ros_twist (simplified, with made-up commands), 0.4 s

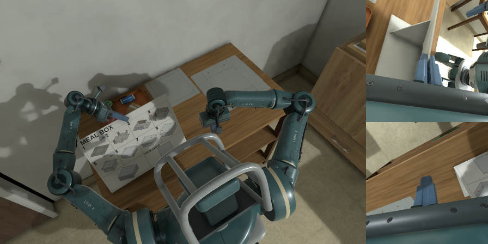R 372 -147 203, 1 0 -100, 0 100 0, 0. L 524 191 254, -21 -71 -67, -83 -22 50, 3. Base. Camera -112 76 1075, 54 -11 -83, -31 -95 -8

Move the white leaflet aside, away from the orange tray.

right_twist: {linear: {x: 0.000, y: 0.000, z: 0.000}, angular: {x: 0.00, y: 0.00, z: 0.00}}
right_gripper: {position: 0.000}
left_twist: {linear: {x: 0.000, y: 0.001, z: 0.047}, angular: {x: 0.00, y: 0.00, z: 0.00}}
left_gripper: {position: 0.000}
cmd_vel: {linear: {x: 0.000, y: 0.000}, angular: {z: 0.000}}
